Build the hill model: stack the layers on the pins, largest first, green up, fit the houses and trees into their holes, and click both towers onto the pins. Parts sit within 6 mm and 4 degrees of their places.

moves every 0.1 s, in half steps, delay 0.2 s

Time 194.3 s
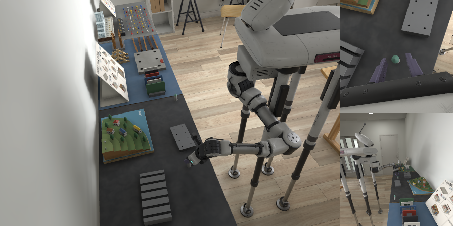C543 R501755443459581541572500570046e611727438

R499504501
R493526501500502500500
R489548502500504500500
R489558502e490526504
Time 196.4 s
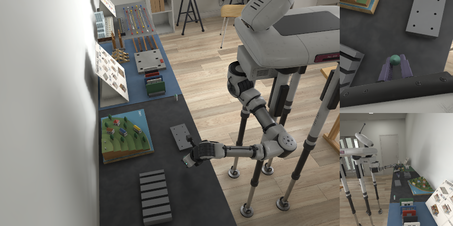C543 R494758445460582542573500569019e605729435

R387474531e392476474
R384474531e390474481
R384476531e390476490
R384476531e388474497
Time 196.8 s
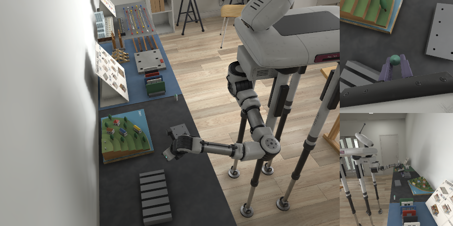C543 R471752451461582543573499568019e583723427

R386476529e392474504
R386476529e389476512
R386476529e390470519
R386476529e390472528
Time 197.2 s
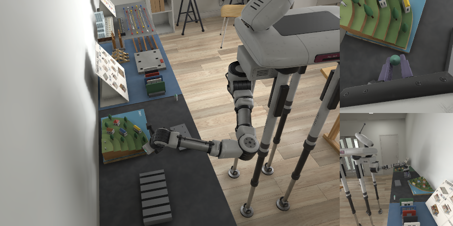C543 R448747458461581543573499568019e560717426

R384476528e392474537
R386476529500498503500e391470544
R386476529
R387474528
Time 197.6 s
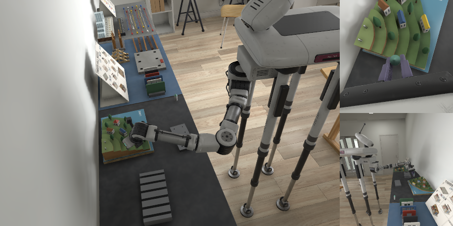C543 R425742464461581543573499568019e537712432

R388478526
R397486524
R427508518e434484561
R459528508
